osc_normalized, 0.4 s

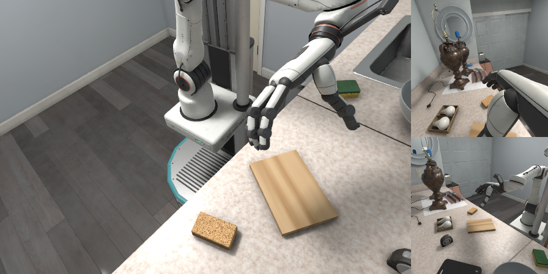R 273 542 259, 48 52 -71, 80 -58 13, 136, tips 21 -33 165, 30 166 166, 6 166 167, -18 167 161, -40 164 134. Camera 624 625 671, -44 -47 -76, -63 77 -12

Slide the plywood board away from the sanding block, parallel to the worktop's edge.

[-0.001, 0.001, -0.101, 0.000, 0.000, 0.000, -1.00, 0.000, 0.000, 0.000, 0.000, 0.000, 0.000, 0.000, 0.000, 0.000, 0.000, 0.000, 0.000, 0.000, 0.000, 0.000]
